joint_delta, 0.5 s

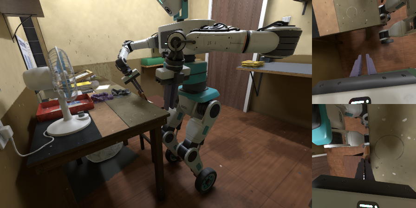R joints 83 65 -106 121 102 -83 -23, 243 -255 796, -46 9 -88, 86 -21 -47, 3. L joints 69 74 -69 122 93 -85 -44, 371 276 883, 1 -20 -98, -100 2 -2, 16. Torso joints 321. Base. Camera 714 744 1134, -47 -79 -38, -84 53 -6

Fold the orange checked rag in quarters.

R490467503459507498482501 B500500500
